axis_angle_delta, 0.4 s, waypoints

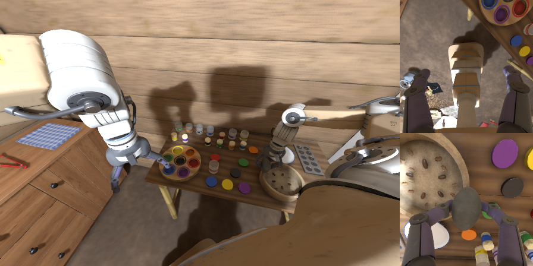R 240 -531 101, 0 0 -100, 69 73 0, 36, tips 0 -26 145, 0 26 145. L 348 -16 320, 0 0 -100, 0 -100 0, 126, tips 0 75 146, 0 -74 147. Base. Head -32 42. Camera 87 -49 676, 63 -39 -67, -53 -85 0

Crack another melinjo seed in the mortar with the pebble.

right position: 1.7 -1.9 0.6; rotation: 0.07 0.07 1.00 1.0; gripper: 2.1; thumb: 0.0 3.2 -1.4; index: 0.0 -4.7 -2.6
left position: 0.0 0.0 0.0; rotation: 0.56 0.82 -0.11 0.1
base: 0.0 0.0 0.0
